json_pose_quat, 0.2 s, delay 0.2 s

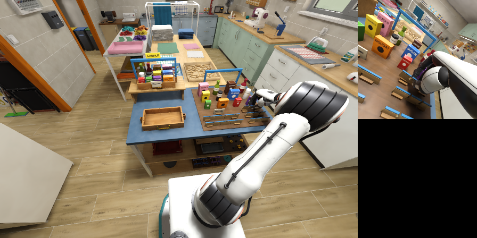R 595 -465 77, 21 1 -98, 98 0 21, 0, tips 22 57 176, 34 77 178, 2 75 178, -14 57 86, -30 58 77. Base. Camera 18 145 687, 64 -7 -76, -11 -99 0
{"arm": {"position": [0.595, -0.465, 0.077], "rotation": [0.073, 0.703, 0.703, 0.078], "gripper": 0.000, "thumb": [0.022, 0.057, 0.176], "index": [0.034, 0.077, 0.178], "middle": [0.002, 0.075, 0.178], "ring": [-0.014, 0.057, 0.086], "little": [-0.030, 0.058, 0.077]}, "base": [0.000, 0.000, 0.000]}

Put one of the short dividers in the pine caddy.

{"arm": {"position": [0.586, -0.381, 0.101], "rotation": [0.063, 0.666, 0.739, 0.076], "thumb": [0.025, 0.096, 0.157], "index": [0.029, 0.057, 0.169], "middle": [0.007, 0.056, 0.167], "ring": [-0.015, 0.059, 0.081], "little": [-0.030, 0.059, 0.073]}}
